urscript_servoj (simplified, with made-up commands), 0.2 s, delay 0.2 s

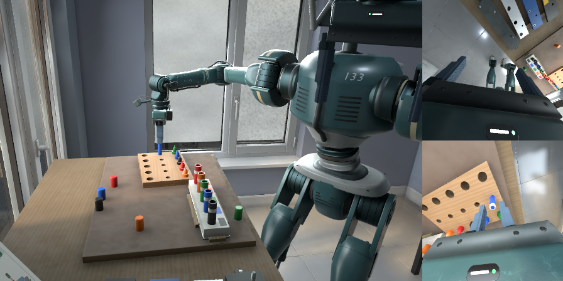R joints 106 112 -109 109 -98 87 -140, 257 -552 100, 0 -1 -100, -66 -75 1, 29. L joints 138 27 -124 66 -49 101 -150, 508 226 423, 0 0 -100, 0 -100 0, 110. Torso joints 382. Base. Camera 950 371 509, -68 -65 -34, -70 71 4
right: servoj([1.8419, 1.9515, -1.9076, 1.9096, -1.7025, 1.5228, -2.4457])
right: rq_move(188)
left: servoj([2.4123, 0.4784, -2.1588, 1.1498, -0.8625, 1.7652, -2.6225])
left: rq_move(0)
set_torso([0.382])
set_base([0.000, 0.000, 0.0000])

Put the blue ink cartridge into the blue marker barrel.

right: servoj([1.8369, 1.9483, -1.9176, 1.9057, -1.7051, 1.5059, -2.4453])
